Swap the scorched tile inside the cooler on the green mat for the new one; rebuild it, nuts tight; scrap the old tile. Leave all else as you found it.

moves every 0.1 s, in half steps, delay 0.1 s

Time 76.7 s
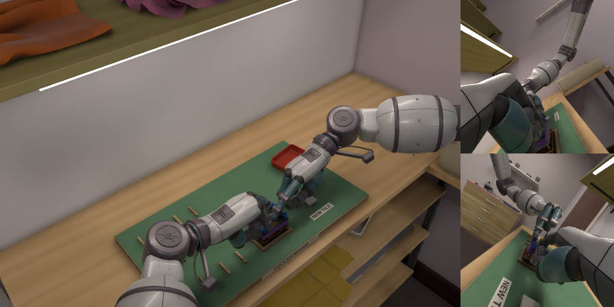C538 R531685432463588470433452443000t544595617i540636649m508549580e674632444 L515671407551575542442566452000t530446600i526442653m508445593e475649264

L471508508
L474506491
L482504479
L495504474
L508506478i501506498
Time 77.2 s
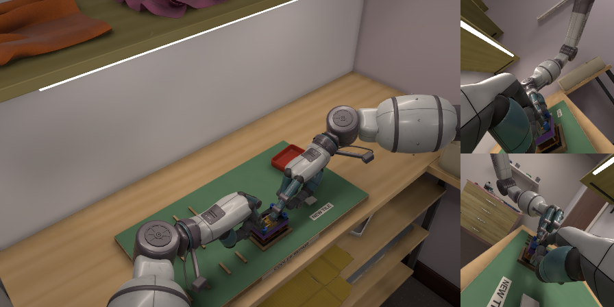C538 R531685433463588470433452443000t544595617i540637649m508549580e674632444 L510671407551575543443566452000t530445600i525438654m508445593e475648264

L520506488e501496484
Ri497483505 L524506499e501498496
L523506512e502504510
L517506523e502508520
L503506528
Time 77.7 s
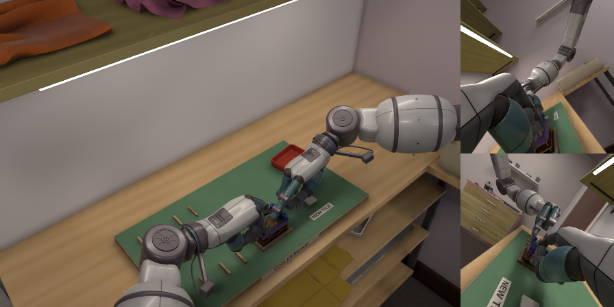C538 R531685432463588470433452443000t544595617i540636650m508549580e674632444 L514671405551575543442566452000t530446600i526443653m508445593e475648262

L487506529
L478508521i500501500
L471508508i500501500
L474506491i500501499
Ri496484505 L482504481
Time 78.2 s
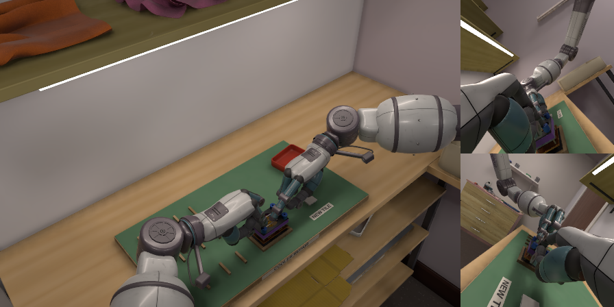C538 R531685432462588470433452443000t544595617i541636650m508549580e674632444 L511671409551575542442566452000t530446600i526439654m508445593e475649266

L497504476
L510504478i500502499
L522504488i500502499
L524506499
L521504514e500502510
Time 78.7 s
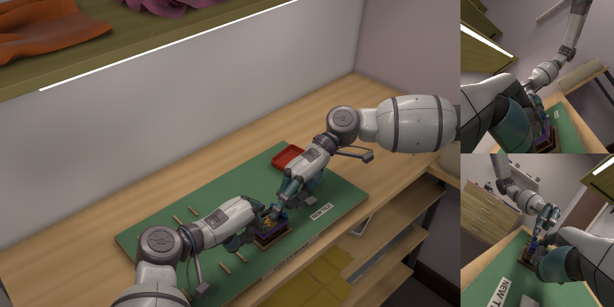C538 R531685432463588470433452443000t544595617i540636650m508549580e674632444 L512671404551575543442566452000t530446600i526441653m508445593e475648261

L516504521e500502518
L508504519e501502516
L502506512e502504508
Li500499500e500502502
Ri496484504
